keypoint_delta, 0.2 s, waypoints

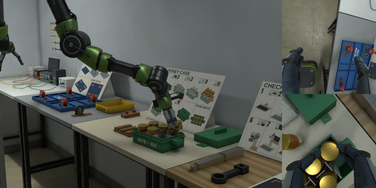R 131 420 1443, 33 95 0, 6 -2 -100, 37, tips 0 -27 144, 12 27 146, -12 28 147. L -822 258 2262, 2 97 24, 76 -17 63, 126, tips 0 75 145, 12 -74 147, -12 -74 147. Base. Camera 507, 0 19 98, 100 0 0

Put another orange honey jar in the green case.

R499506500502499485500499514t500531487i500475491m500473491 L500500500500500500500500500 B500500500
